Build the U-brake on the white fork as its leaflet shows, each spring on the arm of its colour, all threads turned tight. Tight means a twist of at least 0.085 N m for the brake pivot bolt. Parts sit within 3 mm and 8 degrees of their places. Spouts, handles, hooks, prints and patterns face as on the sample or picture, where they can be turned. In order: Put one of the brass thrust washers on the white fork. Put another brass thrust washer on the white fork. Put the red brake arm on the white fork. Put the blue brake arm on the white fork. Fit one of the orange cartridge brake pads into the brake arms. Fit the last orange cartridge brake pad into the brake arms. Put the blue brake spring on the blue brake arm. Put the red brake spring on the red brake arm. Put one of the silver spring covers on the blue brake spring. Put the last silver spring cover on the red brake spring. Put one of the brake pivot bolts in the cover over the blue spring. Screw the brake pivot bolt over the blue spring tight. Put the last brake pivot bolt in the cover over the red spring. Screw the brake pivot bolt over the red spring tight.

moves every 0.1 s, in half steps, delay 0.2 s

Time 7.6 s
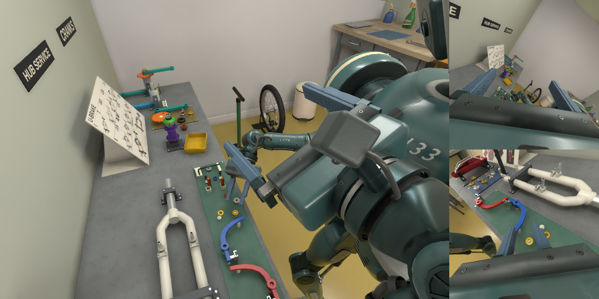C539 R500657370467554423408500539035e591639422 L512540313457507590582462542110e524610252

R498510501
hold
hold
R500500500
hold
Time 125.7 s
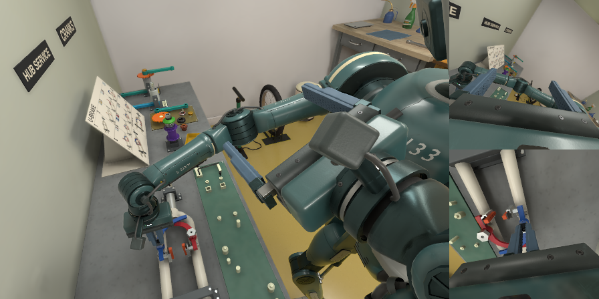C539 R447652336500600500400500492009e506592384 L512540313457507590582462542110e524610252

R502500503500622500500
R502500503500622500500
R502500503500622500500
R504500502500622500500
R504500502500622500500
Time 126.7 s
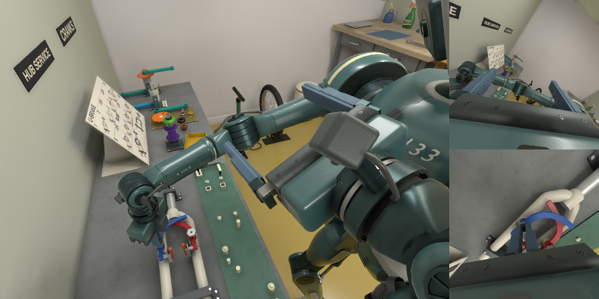C539 R447652336500600500537500593009e507595382 L512540313457507590582462542110e524610252

R504500502499542498500
R504500502499542498500
R503500501500556500500
R503500501500586500500
R503500501498610501500
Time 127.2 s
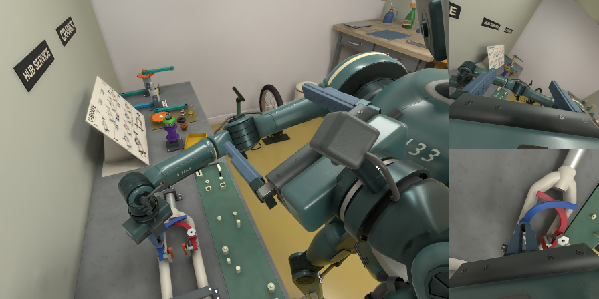C539 R447652336500600500572500570009e507596382 L512540313457507590582462542110e524610252

R503500501498620501500
R500500500502462499500
hold
hold
hold
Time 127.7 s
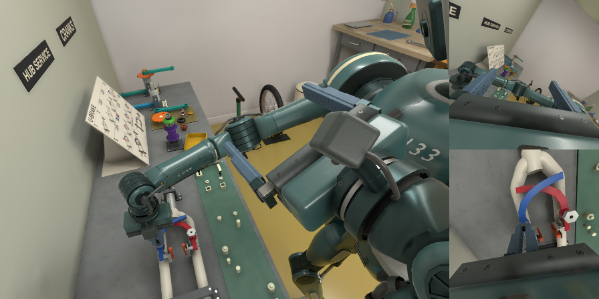C539 R447652336500600500588500547008e507596382 L512540313457507590582462542110e524610252

R501500502500500500500
R501500502500516500500
R500500500500552500500
R500500500500564500500
R500500500500538500500
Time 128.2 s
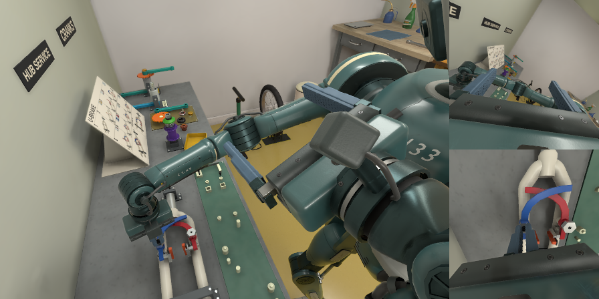C539 R447652336500600500592500539008e507596382 L512540313457507590582462542110e524610252

R501500502500512500500
hold
hold
R500500500500500500510
hold
hold
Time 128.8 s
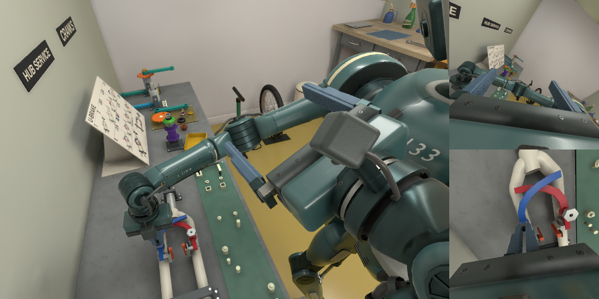C539 R447652336500600500597500523008e507596381 L512540313457507590582462542110e524610252

hold
hold
hold
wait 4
R500488500
R501476502500496500500
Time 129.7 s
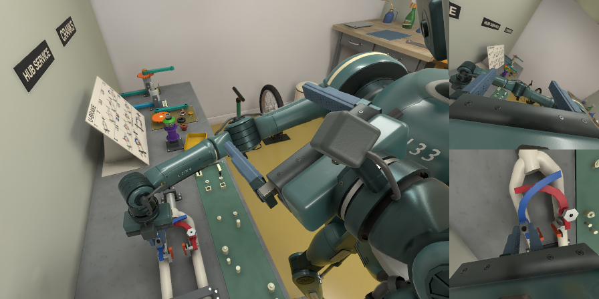C539 R447652336500600500597500523018e507596381 L512540313457507590582462542110e524610252

R502474506500476500500
R506482513500452500500
R514488529499432498500
R523492547501420497506
R532496565500414500500e513520587
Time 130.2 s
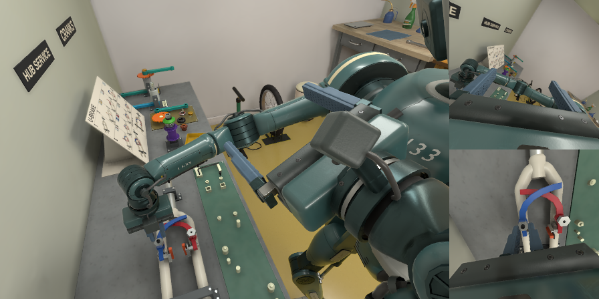C539 R448647339500600500586500552018e507595388 L512540313457507590582462542110e524610252

R541498579500414500500
R545500590501418497500
R547500593501422497500
R547504593501426497500
R547506593501430497500
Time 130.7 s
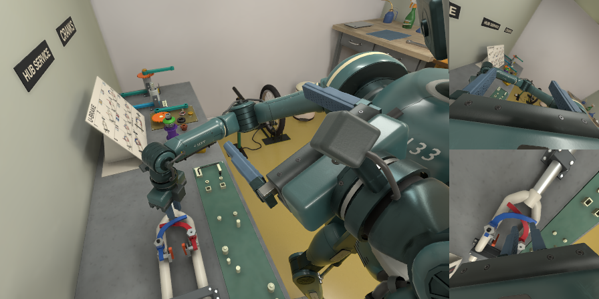C539 R459647360500600500526500597024e512599414 L512540313457507590582462542110e524610252

R546506594499432498500
R547508596500432500500
R547510593502432499500
R547512593501430497500
R546514594501430497500
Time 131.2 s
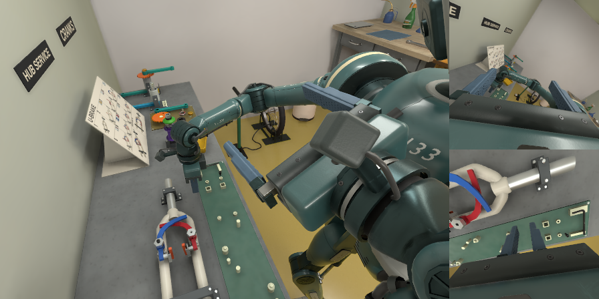C539 R471649386500600500464500593024e526596438 L512540313457507590582462542110e524610252

R545518592500426500500
R544522591500420500500
R542526585502416499500
R536530572502414499500
R529534557501416497500
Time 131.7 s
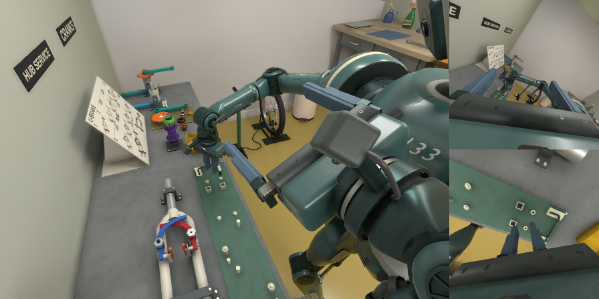C539 R483654410500600500412500548024e543590454 L512540313457507590582462542110e524610252

R518532539499426498500
R508528521500440500500
R503522508500462500500
R502518503502482499500
R501512502
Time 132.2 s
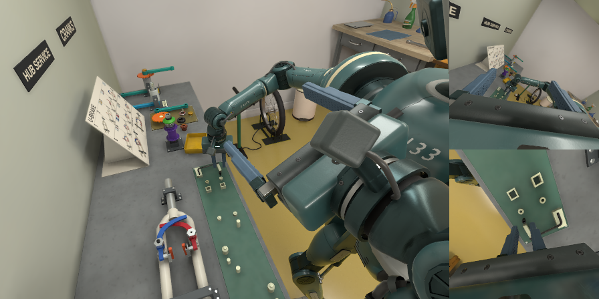C539 R487662419500600500400500490024e549588458 L512540313457507590582462542110e524610252

R500506500
hold
hold
hold
R499508498
R500518496
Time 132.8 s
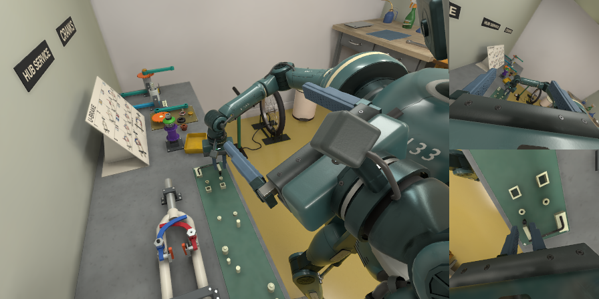C539 R487663419500600500401500488024e549589457 L512540313457507590582462542110e524610252

R501526497
R499528498
R500522500
R500512500
R500506500
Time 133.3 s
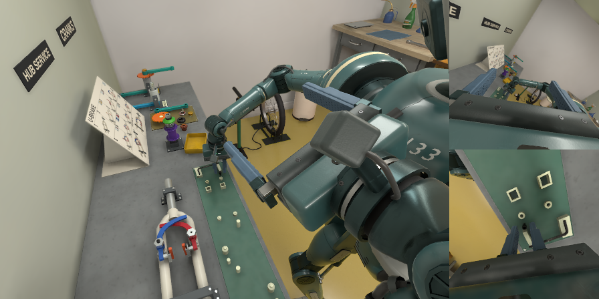C539 R487669418500600500401501488024e548591456 L512540313457507590582462542110e524610252

hold
hold
R500500500498500501476
hold
R500500500500500500500
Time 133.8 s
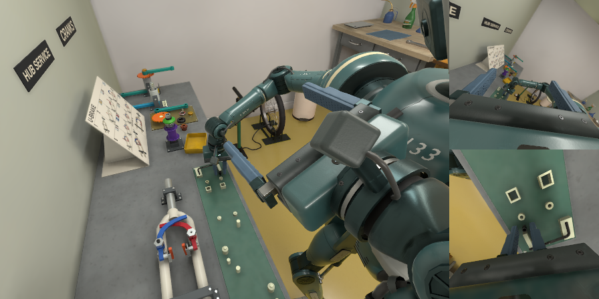C539 R487670418500600500401500488018e548592456 L512540313457507590582462542110e524610252

hold
hold
hold
R500490500500498500500
R499480498500490500500
R497468488500470500500
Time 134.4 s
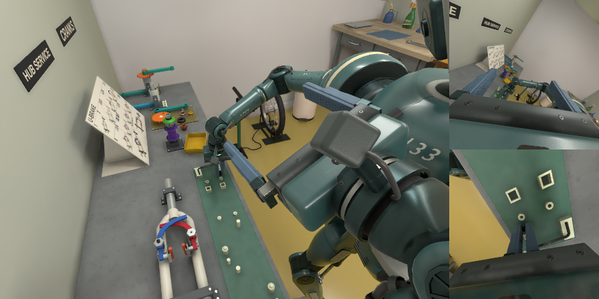C539 R487669418500600500401500488008e548591456 L512540313457507590582462542110e524610252

R492460472500448500500
R486456445500434500500
R481456422500428500500
R478460410502432499500
R476464406501438497500
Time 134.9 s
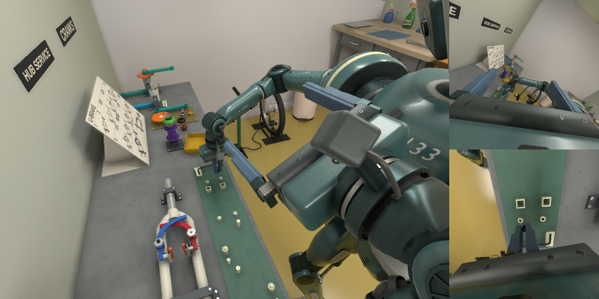C539 R484659408499600500417499444008e543591454 L512540313457507590582462542110e524610252

R476468404499442498500
R476472404500446500500
R475474402500448500500
R475476402500450500500
R475478402498448501500
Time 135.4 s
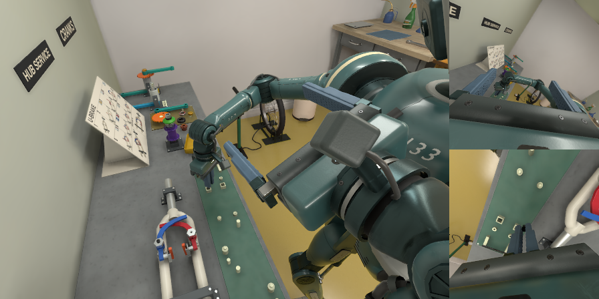C539 R478651382500600500458500409008e527594440 L512540313457507590582462542110e524610252

R475480402498446501500
R475482402500442500500
R475484402500438500500
R476488406500430500500
R480492416500426500500
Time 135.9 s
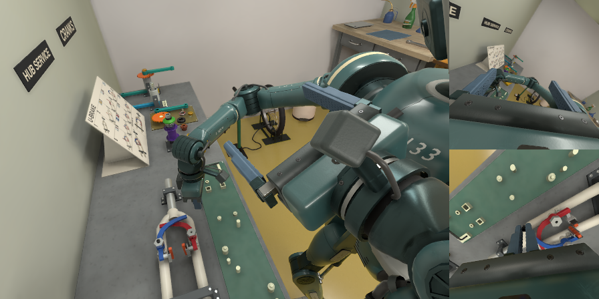C539 R472645356500600500509500400008e513593420 L512540313457507590582462542110e524610252

R486498440500432500500
R491502468498444501500
R497508488498466501500
R500512496500486500500
R500510500500496500500
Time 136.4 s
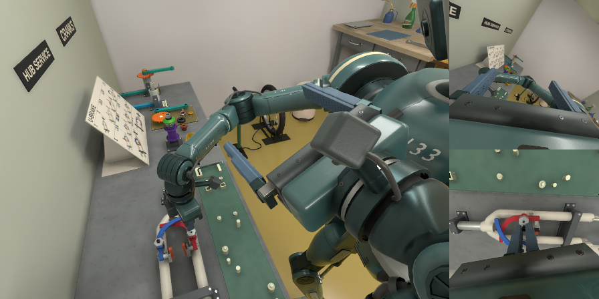C539 R469645343500600500558500419008e508591408 L512540313457507590582462542110e524610252

hold
R498502501
hold
hold
hold
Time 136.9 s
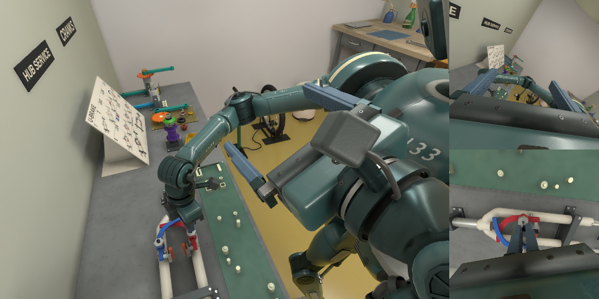C539 R469647342500600500560500420008e508591407 L512540313457507590582462542110e524610252

hold
R502504503
R502510506
R500514504
R501512502
R502510499
R500508500
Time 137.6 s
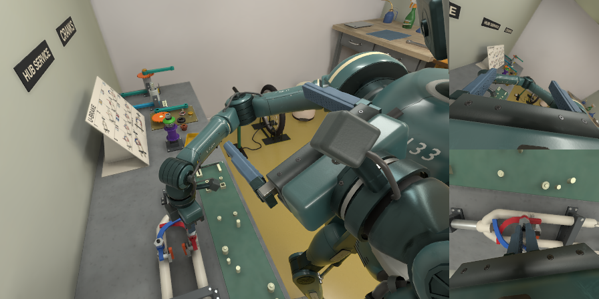C539 R469649343500600499560499420008e508592408 L512540313457507590582462542110e524610252

R500506500
R500506500
R499506498
R499508498
R500508500
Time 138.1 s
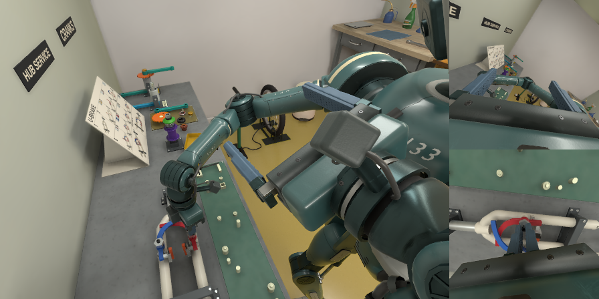C539 R469651343500600499560500420008e508593408 L512540313457507590582462542110e524610252

R500508500
hold
R500504500
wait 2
R500504500500548500500
R500504500500596500500
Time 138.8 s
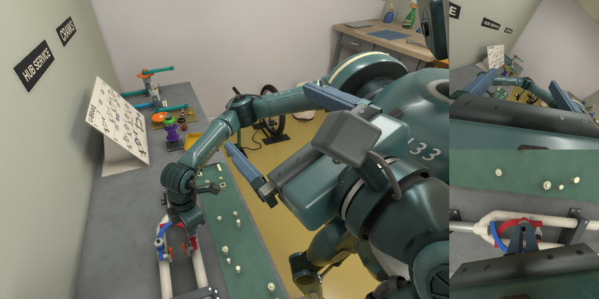C539 R469652343500600500560500420008e508593408 L512540313457507590582462542110e524610252

R500504500500616500500
R498504501500618500500
R498504501500618500500
R498504501499618503500
R498504501499620503500
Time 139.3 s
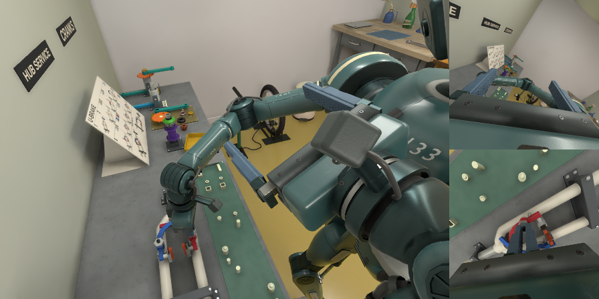C539 R469652343500600500478500403008e509596407 L512540313457507590582462542110e524610252

R498504501500620500500e508526495
R499504503498620501500
R499504503498620501500
R499504503500618500500
R499504503501620502500
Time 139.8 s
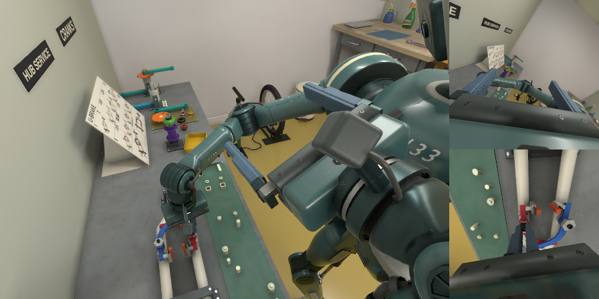C539 R469652343500600500404500473008e511602406 L512540313457507590582462542110e524610252

R499504503501620502500
R502504503500620500500e513528491
R502504503498618501500
R502504503501620502500
R502504503500620500500
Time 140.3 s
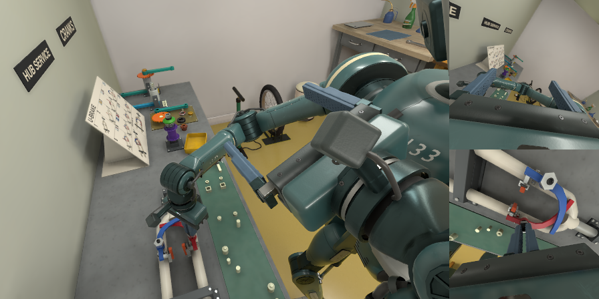C539 R469652343500600500431500572008e513607404 L512540313457507590582462542110e524610252

R502504503500620500500
R504504502500620500500e507514493
R504504502500620500500e501500502
R504504502500618500500
R503504501500618500500e501500502
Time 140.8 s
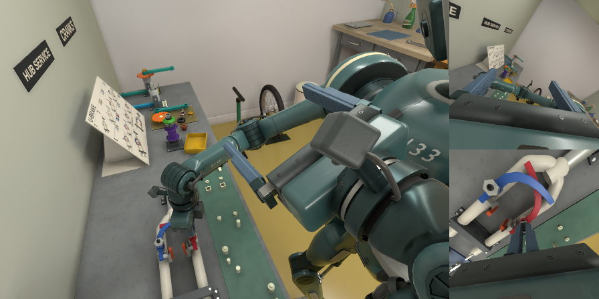C539 R469652343499600500531500595008e515611402 L512540313457507590582462542110e524610252

R503504501499620498500
R503504501497620499500e501502502
R503504501498620501500
R503504501500610500500
R504504500500570500500
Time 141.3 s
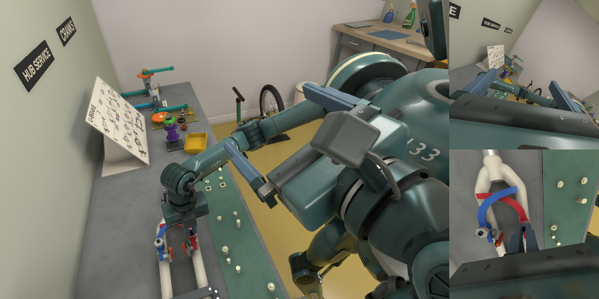C539 R469652343500600500598501518008e515612401 L512540313457507590582462542110e524610252

R504504500500528500500
hold
hold
R500500500500500500500
hold
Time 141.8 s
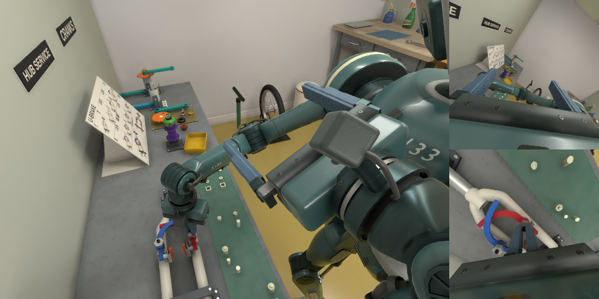C539 R469652343499600500597501475008e516613400 L512540313457507590582462542110e524610252

hold
hold
R500500500500500500510
R500500500500500500507
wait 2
R500500500500496500500
R500498500499460498500
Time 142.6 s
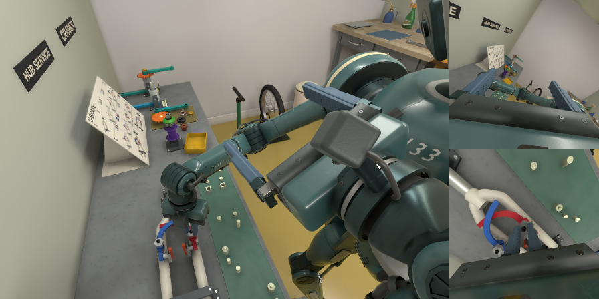C539 R469652343499600500597501475015e516613400 L512540313457507590582462542110e524610252

R501498502501414497500
R501500502502386499500
R501500502500380500500
R500500500500378500500
R500500500500378500500
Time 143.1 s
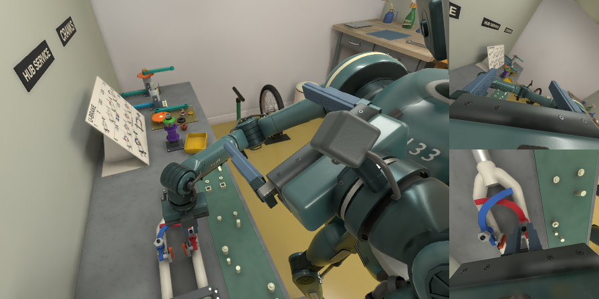C539 R469652343500600500588500547015e514609403 L512540313457507590582462542110e524610252

R500500500502378499500
R500500500502380499500
R498500501500380500500
R498500501500378500500
R500498500502378499500e495486503
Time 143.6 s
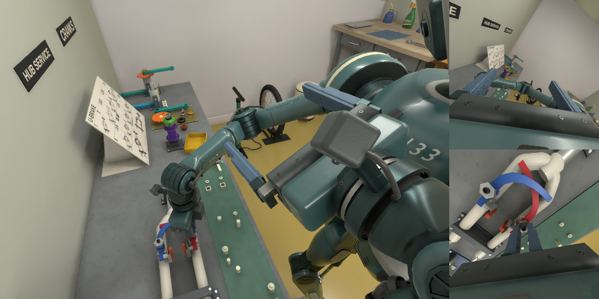C539 R469652343500600500497500600015e511602406 L512540313457507590582462542110e524610252

R500498500502380499500
R502500499501380497500
R500500500501380497500
R500500500500378500500
R500500500500378500500
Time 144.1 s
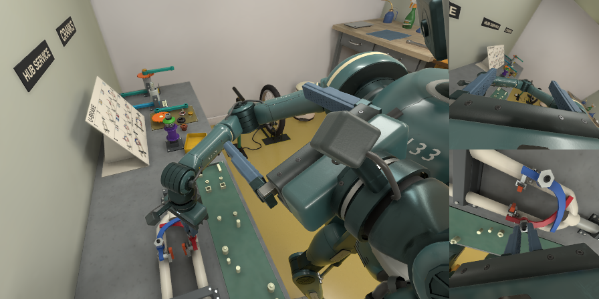C539 R469652343500600500409500542015e510597407 L512540313457507590582462542110e524610252

R500500500500380500500
R498500501502380499500
R498500501502378499500
R500500500502378499500
R500500500502380499500
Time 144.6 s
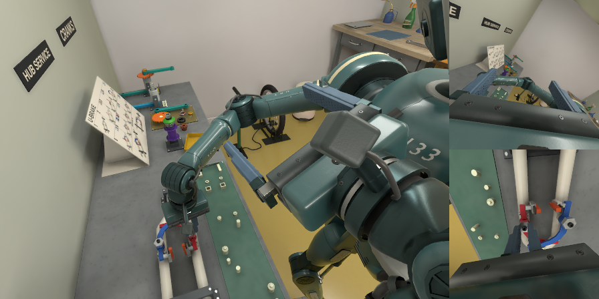C539 R469652343500600500422500437015e508593408 L512540313457507590582462542110e524610252

R500500500499382498485
R500500500499418498500
R500500500500464500500
hold
R501500502502504499500
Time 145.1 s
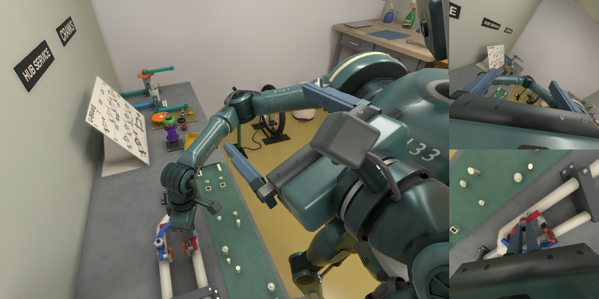C539 R469652343500600499492499400009e507590408 L512540313457507590582462542110e524610252

R501500502502542499500
R501500502500588500500
R501500502500614500500e506522498
R501500502500622500500
R501500502500622500500
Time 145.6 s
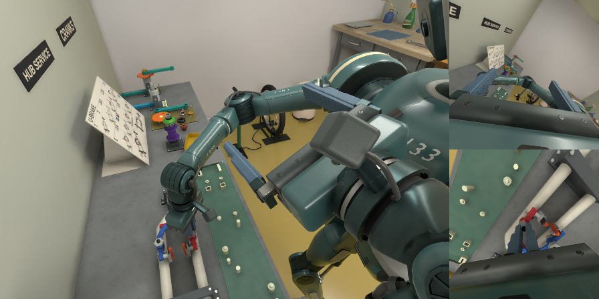C539 R469652343500600500444500417009e508592408 L512540313457507590582462542110e524610252

R501500502500622500500
R501500502500622500500
R501500502499622503500
R501500502499622503500
R501500502500620500500
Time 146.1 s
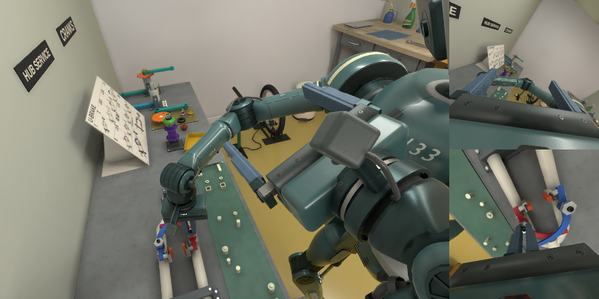C539 R469652343500600500401500514009e509596407 L512540313457507590582462542110e524610252

R501500502500620500500
R501500502500622500500
R501500502500622500500
R501500502498622501500
R501500502498620501500
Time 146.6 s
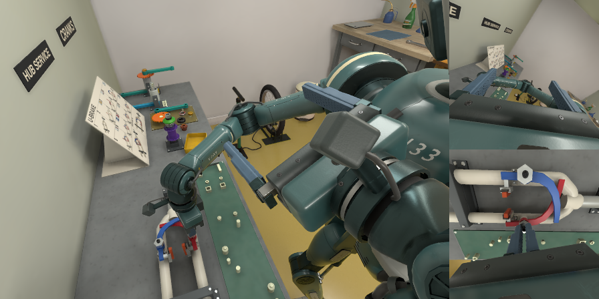C539 R469652343500600500468500595009e511601406 L512540313457507590582462542110e524610252

R501500502500620500500e511528491
R501500502500622500500
R501500502500622500500
R501500502500620500500
R501500502499620503500
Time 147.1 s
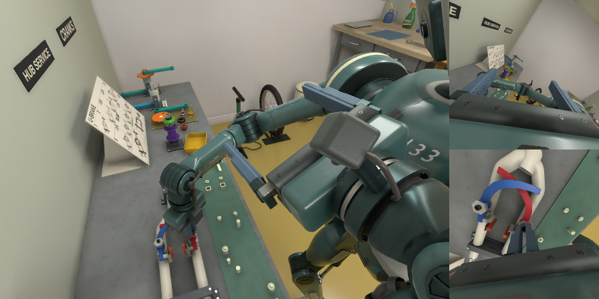C539 R469652343500600500571500571009e513607404 L512540313457507590582462542110e524610252

R501500502499622503500
R501500502500618500500
R503500501500582500500
R503500501500536500500
hold
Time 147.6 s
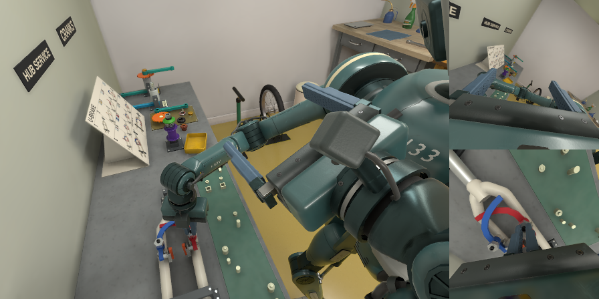C539 R469652343500600500598500479009e516612400 L512540313457507590582462542110e524610252

hold
R500500500500500500500
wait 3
R500500500500498500510
R500500500500500500506
R500500500500500500500
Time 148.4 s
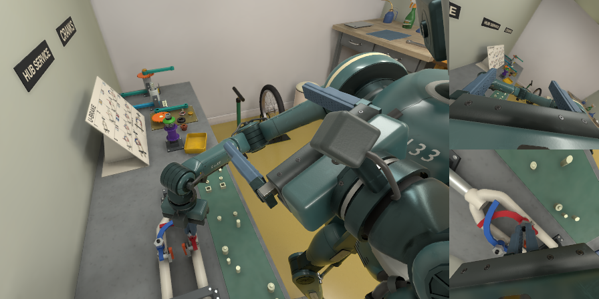C539 R469652343500600500597500475010e516613400 L512540313457507590582462542110e524610252

hold
R500500500500488500500
R501500502500444500500
R501498502502402499500
R500498500502382499500
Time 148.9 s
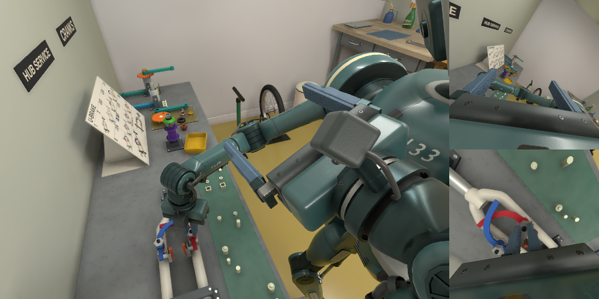C539 R469652343500600500598500482015e515612401 L512540313457507590582462542110e524610252

R500500500502380499500
R500500500500380500500
R500500500499380498500
R500500500501378497500
R500500500500378500500
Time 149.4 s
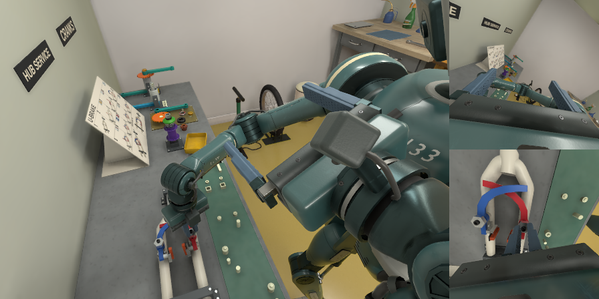C539 R469652343500600500563500578015e512605405 L512540313457507590582462542110e524610252

R500500500500378500500
R500500500500380500500
R498500501502380499500
R500500500502378499500e495486503
R500498500502378499500
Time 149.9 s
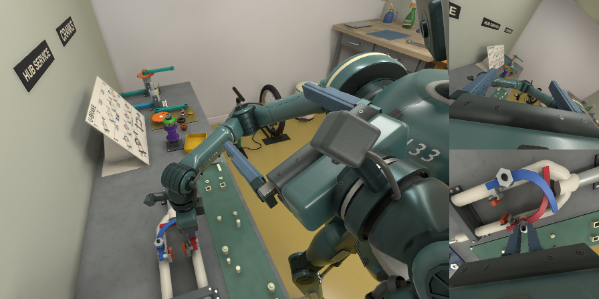C539 R469652343500600500458500591015e510599407 L512540313457507590582462542110e524610252

R500500500499378498500
R498500501499380498500
R500500500502380499500
R500500500502378499500
R500500500500378500500
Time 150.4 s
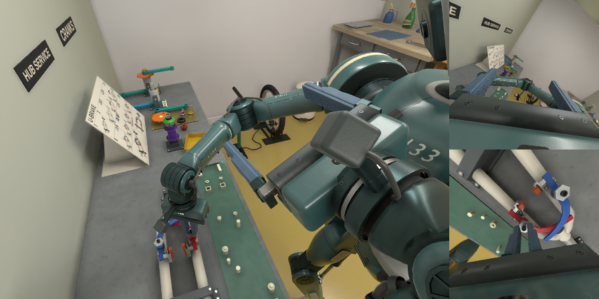C539 R469652343500600500400500503015e509595408 L512540313457507590582462542110e524610252

R500500500500380500500
R500498500502380499500
R500500500502378499500
R500500500500390500485
R500500500500432500500
